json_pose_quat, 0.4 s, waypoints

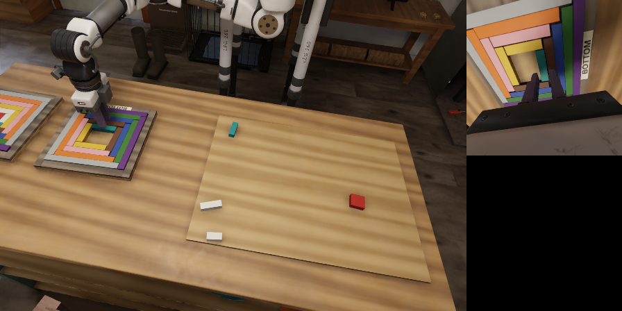R 627 -415 58, 1 1 -100, -99 -10 -1, 22. Base. Camera 1125 13 641, -61 -6 -79, -17 98 6
{"arm": {"position": [0.627, -0.415, 0.058], "rotation": [0.007, -0.742, 0.671, 0.000], "gripper": 0.022}, "base": [0.000, 0.000, 0.000]}

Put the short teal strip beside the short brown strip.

{"arm": {"position": [0.598, -0.295, 0.082], "rotation": [0.005, -0.881, 0.474, -0.003], "gripper": 0.031}}
